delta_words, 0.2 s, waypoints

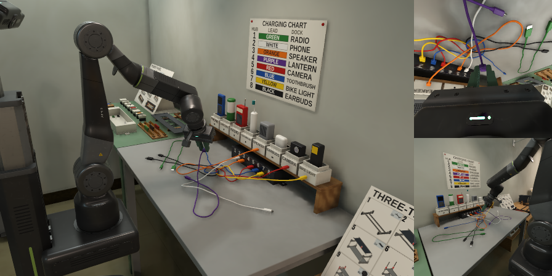R -5 493 1186, 20 84 51, -93 0 37, 15. Base. Camera 610, 0 36 93, 100 -1 0

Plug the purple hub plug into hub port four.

R right 42 up 12 away 20 cw 16 close 15
